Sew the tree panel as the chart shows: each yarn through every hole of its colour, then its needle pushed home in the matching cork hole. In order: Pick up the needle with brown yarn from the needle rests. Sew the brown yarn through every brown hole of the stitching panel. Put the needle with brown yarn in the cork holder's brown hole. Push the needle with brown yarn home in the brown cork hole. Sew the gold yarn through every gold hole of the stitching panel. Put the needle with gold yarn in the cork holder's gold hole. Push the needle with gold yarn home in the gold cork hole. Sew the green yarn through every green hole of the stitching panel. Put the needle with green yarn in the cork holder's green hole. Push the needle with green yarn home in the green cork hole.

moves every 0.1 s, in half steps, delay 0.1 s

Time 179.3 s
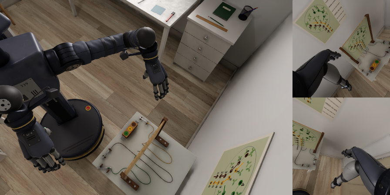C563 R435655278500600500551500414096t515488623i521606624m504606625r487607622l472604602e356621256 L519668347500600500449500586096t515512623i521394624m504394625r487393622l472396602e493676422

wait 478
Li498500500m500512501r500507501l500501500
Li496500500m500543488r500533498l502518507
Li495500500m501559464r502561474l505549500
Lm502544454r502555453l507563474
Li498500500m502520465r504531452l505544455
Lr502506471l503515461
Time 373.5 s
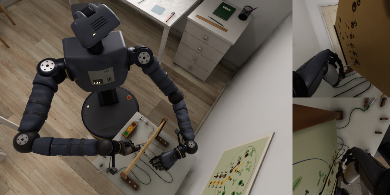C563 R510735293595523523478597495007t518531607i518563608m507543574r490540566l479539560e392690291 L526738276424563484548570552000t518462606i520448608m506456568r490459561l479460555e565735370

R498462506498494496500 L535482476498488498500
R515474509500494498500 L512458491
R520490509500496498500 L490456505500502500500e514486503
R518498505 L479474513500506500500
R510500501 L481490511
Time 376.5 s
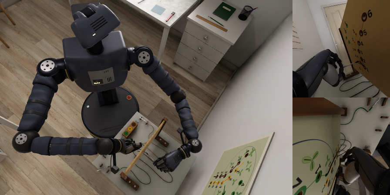C563 R512729295594520527481598493007t518531607i518563608m507543574r490540566l479539560e393688291 L529730274426564480547571553000t518462606i520448608m506456568r490459561l479460555e567732370

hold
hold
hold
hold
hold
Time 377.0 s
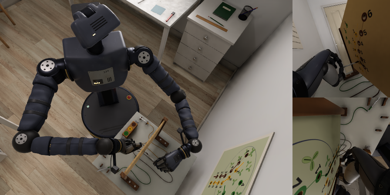C563 R512729295594520527481598493007t518531607i518563608m507543574r490540566l479539560e393688291 L529730274426564480547571553000t518462606i520448608m506456568r490459561l479460555e567732370

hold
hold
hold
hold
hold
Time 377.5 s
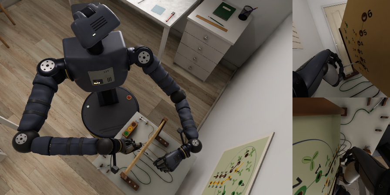C563 R512729295594520527481598493007t518531607i518563608m507543574r490540566l479539560e393688291 L529730274426564480547571553000t518462606i520448608m506456568r490459561l479460555e567732370

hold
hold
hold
L494498500502500502500
L490496503504500504500
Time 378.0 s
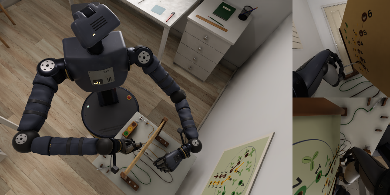C563 R512729295594520527481598493007t518531607i518563608m507543574r490540566l479539560e393688291 L529730274425564480547571553000t518462606i520448608m506456568r490459561l479460555e567732370

L488496507
L488498509502502502500
L488500509
L486502509500504500500
hold
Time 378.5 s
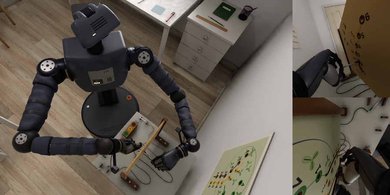C563 R512729295594520528481598493007t518531607i518563608m507543574r490540566l479539560e393688291 L525730275424563483546571554000t518462606i520448608m506456568r490459561l479460555e567733371

hold
hold
hold
hold
hold
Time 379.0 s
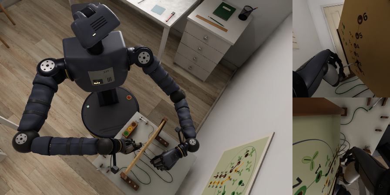C563 R512729295594520527481598493007t518531607i518563608m507543574r490540566l479539560e393688291 L525730276424563483547571554000t518462606i520448608m506456568r490459561l479460555e567733371

hold
hold
hold
hold
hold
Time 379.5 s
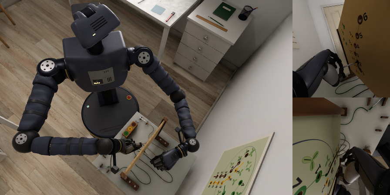C563 R512729295594520527481598493007t518531607i518563608m507543574r490540566l479539560e393688291 L525730276424563483547571554000t518462606i520448608m506456568r490459561l479460555e567733371

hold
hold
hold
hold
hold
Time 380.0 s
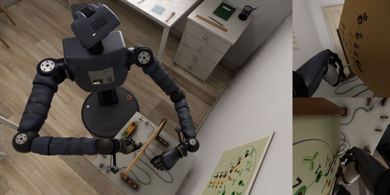C563 R512729295594520527481598493007t518531607i518563608m507543574r490540566l479539560e393688291 L525730276424563483547571554000t518462606i520448608m506456568r490459561l479460555e567733371

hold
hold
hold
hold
R500500502500502502500 L487500511502504502500
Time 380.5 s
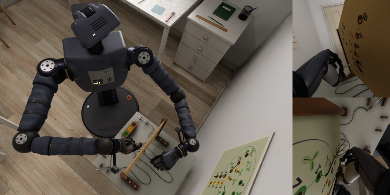C563 R512729295594520527481598493007t518531607i518563608m507543574r490540566l479539560e393688291 L525730276424563483547571554000t518462606i520448608m506456568r490459561l479460555e567733371

R500498502500506502500 L475498521502510502500
L469498528502512502500
L473498525502510502500
R500500500 L483500515502506500500
hold
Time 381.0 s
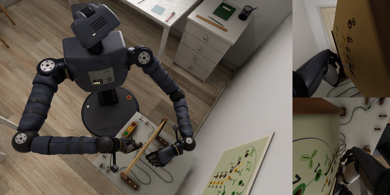C563 R512728295595521525480598494007t518531607i518563608m507543574r490540566l479539560e393687291 L519730281422562490550570551000t518462606i520448608m506456568r490459561l479460555e567735372

hold
hold
hold
hold
hold
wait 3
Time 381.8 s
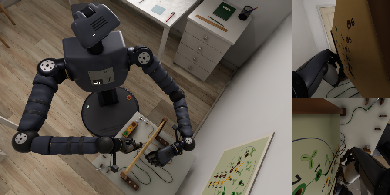C563 R512728295595521525480598494007t518531607i518563608m507543574r490540566l479539560e393687291 L518730282422562491550570551000t518462606i520448608m506456568r490459561l479460555e567735372

hold
hold
hold
hold
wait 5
R500502500t500504500i501496500
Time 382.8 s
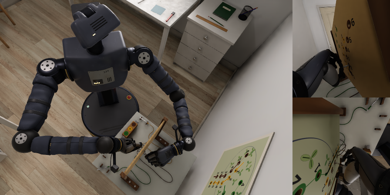C563 R512728295595521525480598494007t518531607i518563608m507543574r490540566l479539560e393687291 L518730282422562491550570551000t518462606i520448608m506456568r490459561l479460555e567735372

R500504498t500505500i501495500
Ri501495500
Ri500495500
Ri500495500
Rt499501500i500495500
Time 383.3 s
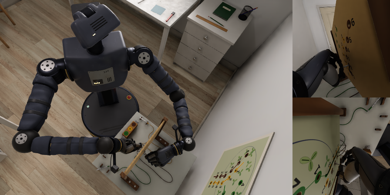C563 R512729295595521525480598494000t518536607i519557608m507543574r490540566l479539560e393688291 L518730282422562491550570551000t518462606i520448608m506456568r490459561l479460555e567735372

Rt500502500i501495500
Rt500503500
Rt500504500
Rt500501498i500498498
Rt500504498i500495497m500500497r500500497l500500498
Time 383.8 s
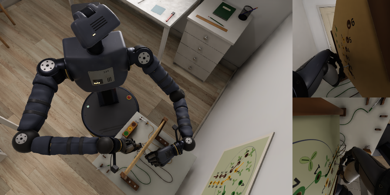C563 R512729295595521525480598494000t518538607i519552609m507543574r490540566l479539560e393688291 L518730282422562491550570551000t517462606i520448608m506456568r490459561l479460555e567735372

Ri501495497l501500497 L500500502
Rm500500497r500500497
Rt501503499i501497498m500500497r500500497l501501497
hold
Rr500501498
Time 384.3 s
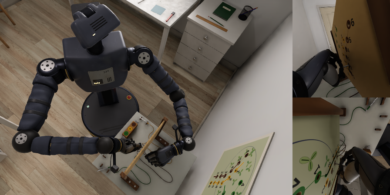C563 R512729295595521525480598494000t518538607i520552608m507543569r490540562l479539556e393688291 L518730282422562491550570551000t517462606i520448608m506456568r490459561l479460555e567735372

Rl500501499
hold
hold
hold
hold
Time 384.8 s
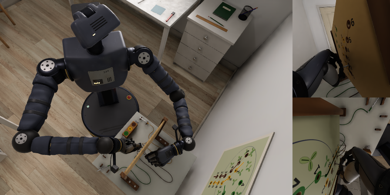C563 R512729295595521525480598494000t518538607i520552608m507543569r490541561l479541555e393688291 L518730282422562491550570551000t517462606i520448608m506456568r490459561l479460555e567735372

hold
Lt501498500i500502499
Lt501499500i500501500
Lt500501500i500499500
Lt500502500i500498500
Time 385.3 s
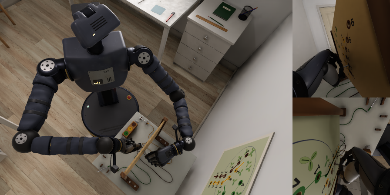C563 R512729295595521525480598494000t518538607i520552608m507543569r490541561l479541554e393688291 L518730282422562491550570551000t518462606i520448608m506456568r490459561l479460555e567735372

Lt500504500i500496500
Lt500505500i500495500
Lt500507501i499491500m500500503r500500502l500500502
Lt500503500m500500504
Lm500500505l500500503
